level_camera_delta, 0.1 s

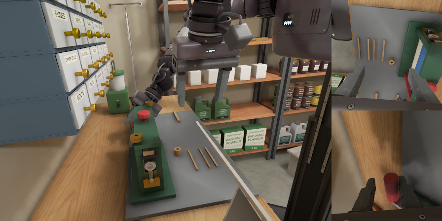R -147 300 612, -60 66 -44, 70 71 11, 36. L 64 125 365, -4 97 25, -99 0 -16, 70. Base. Camera 371, -2 38 93, 100 7 0

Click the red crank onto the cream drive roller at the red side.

R500501500500500500499 L500500500 B500500500
